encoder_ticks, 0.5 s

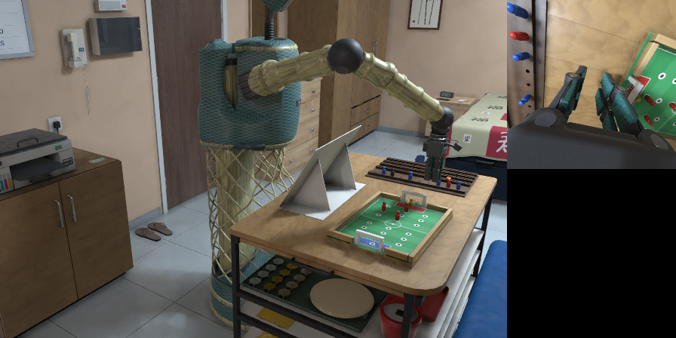R joints 113 31 44 90 113 58 58, 821 -200 113, -1 0 -100, -23 -97 0, 28. Torso joints 725. Base. Camera 828 -1996 749, -37 86 -34, 92 39 -1
3332,2399,2546,3074,3337,2713,2706,28,725,0,0,2048

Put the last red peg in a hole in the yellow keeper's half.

3279,2282,2589,2963,3369,2727,2721,28,725,0,0,2048
